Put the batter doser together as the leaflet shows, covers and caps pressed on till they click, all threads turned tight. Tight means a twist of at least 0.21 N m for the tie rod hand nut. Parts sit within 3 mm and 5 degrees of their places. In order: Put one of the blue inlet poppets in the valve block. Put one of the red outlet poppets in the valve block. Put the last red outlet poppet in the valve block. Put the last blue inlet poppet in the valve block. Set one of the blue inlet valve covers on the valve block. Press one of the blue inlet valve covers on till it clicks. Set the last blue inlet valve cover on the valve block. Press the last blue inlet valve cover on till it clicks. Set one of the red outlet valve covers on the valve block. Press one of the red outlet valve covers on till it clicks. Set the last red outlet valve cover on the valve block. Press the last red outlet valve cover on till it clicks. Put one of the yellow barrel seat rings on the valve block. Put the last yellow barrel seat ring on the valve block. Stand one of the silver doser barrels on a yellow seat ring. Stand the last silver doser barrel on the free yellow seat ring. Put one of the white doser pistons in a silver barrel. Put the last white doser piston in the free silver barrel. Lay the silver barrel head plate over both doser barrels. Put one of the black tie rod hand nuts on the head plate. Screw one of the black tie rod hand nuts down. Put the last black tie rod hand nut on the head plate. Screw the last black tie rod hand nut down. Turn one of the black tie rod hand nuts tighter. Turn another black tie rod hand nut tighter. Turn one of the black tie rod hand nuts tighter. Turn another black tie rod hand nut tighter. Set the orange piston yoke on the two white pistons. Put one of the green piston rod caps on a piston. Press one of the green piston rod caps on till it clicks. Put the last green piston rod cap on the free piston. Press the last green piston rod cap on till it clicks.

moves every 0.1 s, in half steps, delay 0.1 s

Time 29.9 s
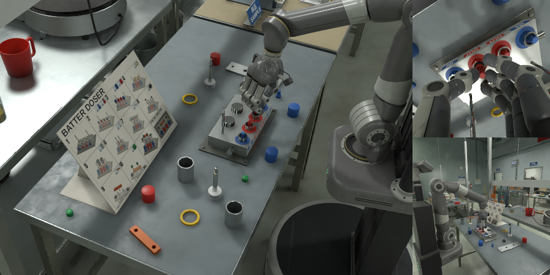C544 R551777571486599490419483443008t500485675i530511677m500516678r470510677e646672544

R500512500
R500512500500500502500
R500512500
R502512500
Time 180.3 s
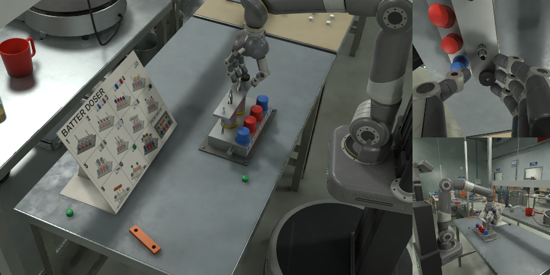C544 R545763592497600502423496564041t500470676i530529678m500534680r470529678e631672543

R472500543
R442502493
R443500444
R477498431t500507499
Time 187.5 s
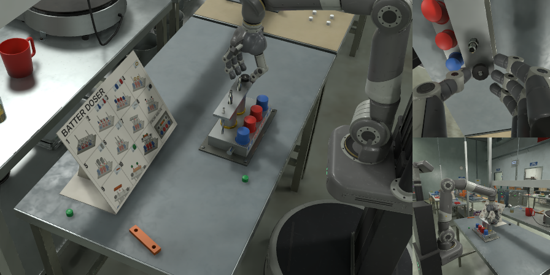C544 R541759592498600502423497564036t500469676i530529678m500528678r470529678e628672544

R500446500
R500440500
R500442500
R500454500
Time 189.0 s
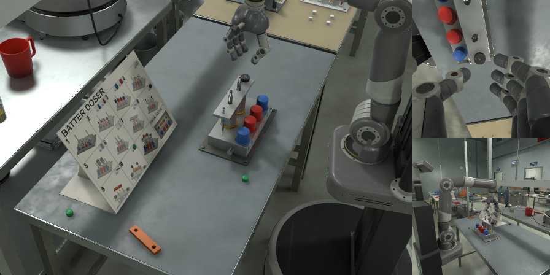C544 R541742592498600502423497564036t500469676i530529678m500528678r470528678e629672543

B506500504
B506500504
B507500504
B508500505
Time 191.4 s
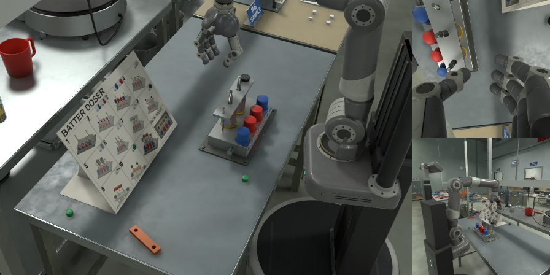C544 R518743586498600502418497558036t500469676i530529678m500528678r470528678e610672545

hold
hold
hold
hold
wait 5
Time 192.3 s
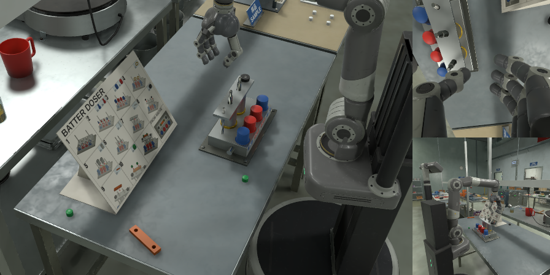C544 R518742587498600502418497558036t500469676i530529678m500528678r470528678e610672545

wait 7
E488506
E462519
E432534
E412543
E413543
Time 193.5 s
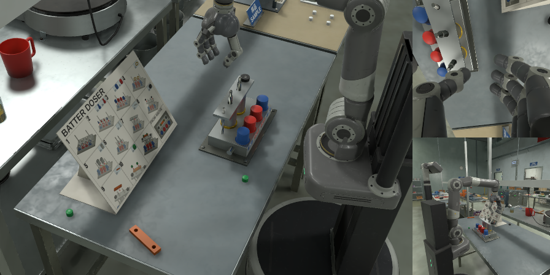C544 R518742586498600502418497558036t500469676i530529678m500528678r470528678e610672545

E436532
hold
hold
hold
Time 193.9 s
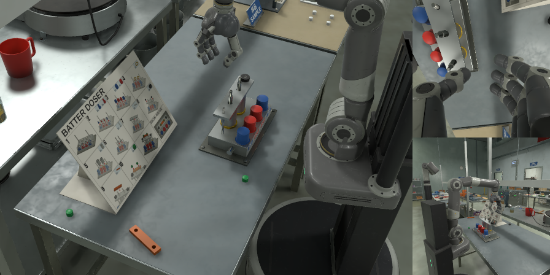C544 R518742587498600502418497558036t500469676i530529678m500528678r470528678e610672545

hold
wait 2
R499498503t500499500i500501500m500502500r500501500
R493492510500496500500t500496500i500504500m500505500r500505500
R485488520500488500500
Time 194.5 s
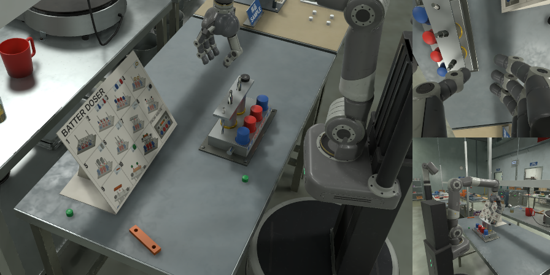C544 R518742587498600502418497557037t500469676i530529678m500529678r470529678e609672545

R470498540500480500500
R458514557500470500500r500501500
R447530566500460500500
R441540569500450500500
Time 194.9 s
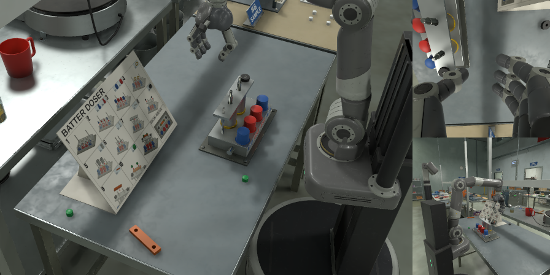C544 R510743597498600501409497541045t500465676i530533678m500533678r470533678e597674551

R437546564500444500500
R435548556501442502500
R435550545501440502500
R434550534501440502500
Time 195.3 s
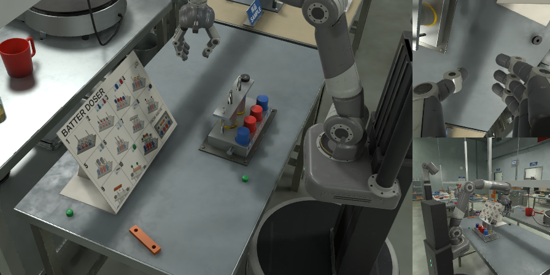C544 R494755611498600499400498493045t500465676i530533678m500533678r470533678e580681561

R429550523501440502500
R429550513501440502500
R428550502501442502500
R425550495501442502500
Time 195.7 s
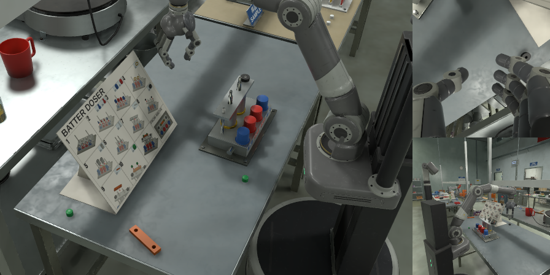C544 R481765615499600498411498454045t500465676i530533678m500533678r470533678e566690569

R423550485501440502500
R420552475501440502500
R422554468501444502500
R423554465501448502500
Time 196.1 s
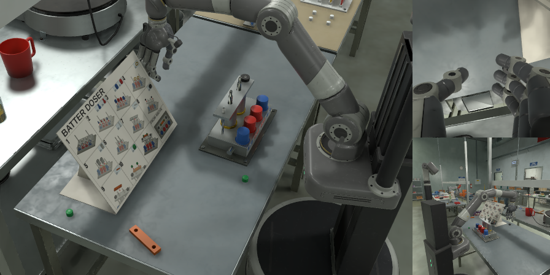C544 R463776611500600497441498419045t500465676i530533678m500533678r470533678e552703573

R430552468501456502500
R442548469501466502500
R460540479501478502500
R477530488501486502500
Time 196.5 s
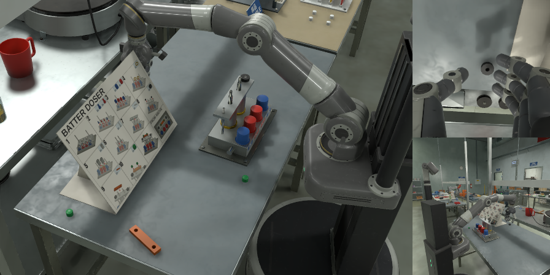C544 R449788604500600498469498405045t500465676i530533678m500533678r470533678e542716573

R491516495
R497504499
hold
hold
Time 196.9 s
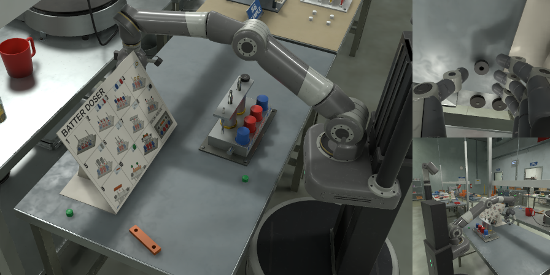C544 R447791603500600498473498404045t500465676i530533678m500533678r470533678e541717573

R501516502501500502500
R503532501
R502532499
R499524498
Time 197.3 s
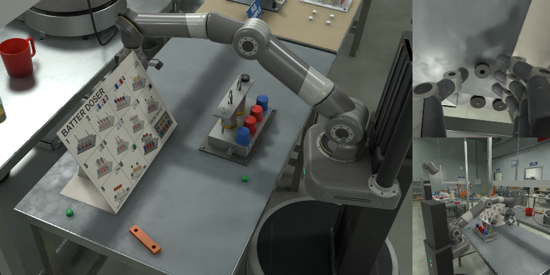C544 R447796603499600498473498404045t500465676i530533678m500533678r470533678e541717574

R500512500
hold
hold
Rt500504500i500496500m500497500r500495500
Rt500512500i500488500m500489500r500487500
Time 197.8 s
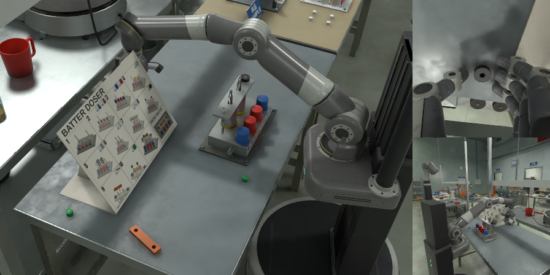C544 R447798603499600498473498404045t500465676i530533678m500533678r470533678e541717574

R500500500
Rt500512500i500489500m500489500r500493500
Rt500501500i500495500m500500501r500494500
Rt500501500i500500499m500499500r500499500
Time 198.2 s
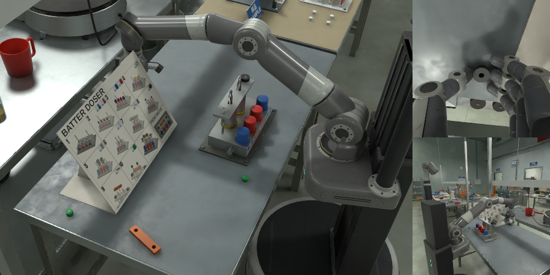C544 R447798603499600498473498404028t500475676i530521678m500525679r470521678e541717574

Rt500504498i500500499m500496498r500497499
Rt500509497i500498499m500494498r500497498
Rt500510496i500497499m500494498r500496498
Ri500497499m500493498
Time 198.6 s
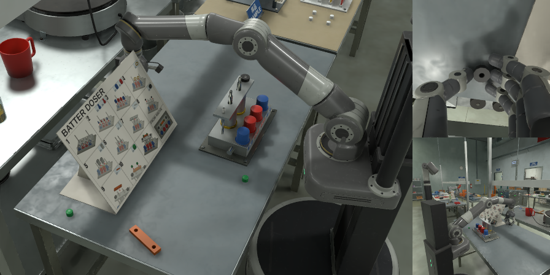C544 R447798603499600498473498404027t500476676i530520677m500526678r470518677e541717574

Rt500508498m500492498
Rm500490497
Rt500506498i500499500r500499500
R500498500
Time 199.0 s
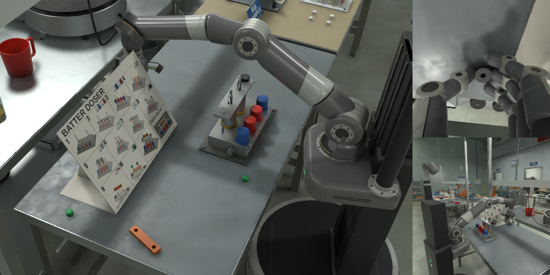C544 R447798603499600498473498404026t500477675i530518676m500527679r470516676e541717574

R503484501
R509468505500502500500
R532456512500504500500
R558454517500506500500
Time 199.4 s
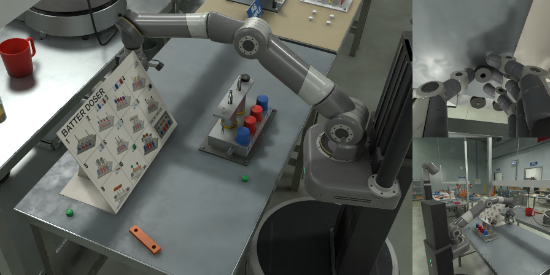C544 R449793604499600498472498404026t500477675i530517676m500527679r470515676e544713574

R580454516498510501500
R593458511497512499500
R595460496499514498500
R592456480499516498500
